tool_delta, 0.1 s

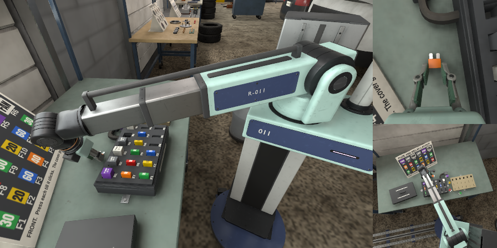R -330 518 468, 9 90 41, 98 0 -22, 28. Base. Camera 537, 0 62 79, 100 0 0

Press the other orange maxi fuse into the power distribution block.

R506501489500499500496 B500500500
